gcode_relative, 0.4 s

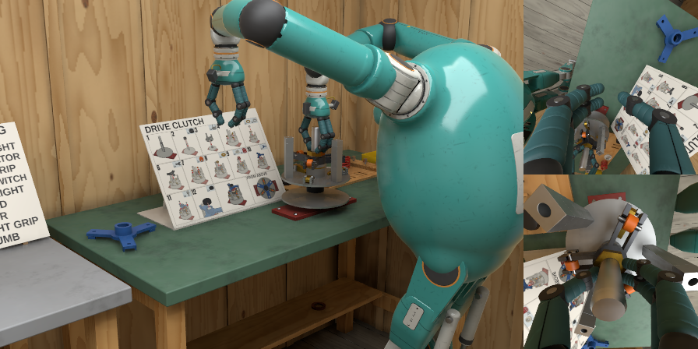R 399 -6 184, 1 0 -100, -99 15 -1, 27, tips 0 -22 143, 12 23 145, -12 21 144. L 401 349 314, 1 -1 -100, 97 24 1, 19, tips 0 19 145, 12 -17 147, -12 -17 147. Base. Camera -708 1471 604, 64 -72 -26, -75 -66 -1

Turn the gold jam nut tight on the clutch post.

T1 G91 G1 X-0.1 Y0.0 Z-0.2 A0.2 B-0.4 C-48.6 S23.9
T1 M100 (thumb) 0.0 -7.3 3.0
T1 M100 (index) 0.0 4.9 2.1
T1 M100 (middle) 0.0 4.1 1.6
T2 G91 G1 X0.0 Y0.0 Z0.0 A0.0 B0.0 C0.0 S19.0
